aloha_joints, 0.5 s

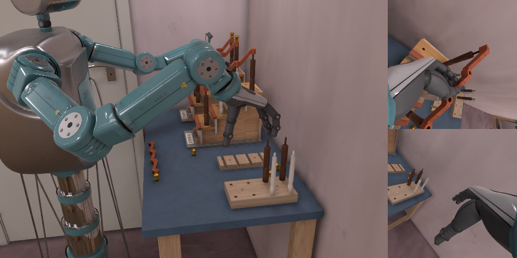R joints 63 57 -26 76 71 -83 -11, 548 -459 1257, 5 2 -100, 96 26 6, 96, tips 15 -12 123, 21 106 124, 4 106 125. L joints 64 11 29 42 43 -86 42, 664 253 1219, 10 -99 -8, -80 -13 58, 8, tips 15 -33 124, 23 -57 125, 6 -55 125. Torso joints 471. Base. Camera 346 -1124 1597, 10 90 -42, 99 -13 -4
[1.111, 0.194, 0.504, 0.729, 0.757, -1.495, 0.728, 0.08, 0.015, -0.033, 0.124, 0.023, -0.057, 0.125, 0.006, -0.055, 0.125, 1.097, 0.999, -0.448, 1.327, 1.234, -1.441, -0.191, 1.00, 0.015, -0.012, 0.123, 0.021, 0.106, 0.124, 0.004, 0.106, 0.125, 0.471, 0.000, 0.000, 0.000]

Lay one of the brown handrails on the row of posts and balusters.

[1.093, 0.199, 0.512, 0.673, 0.767, -1.454, 0.672, 0.00, 0.014, -0.049, 0.119, 0.023, -0.050, 0.122, 0.006, -0.046, 0.120, 1.097, 0.999, -0.448, 1.327, 1.234, -1.441, -0.191, 1.00, 0.015, -0.012, 0.123, 0.021, 0.106, 0.124, 0.004, 0.106, 0.125, 0.471, 0.000, 0.000, 0.000]
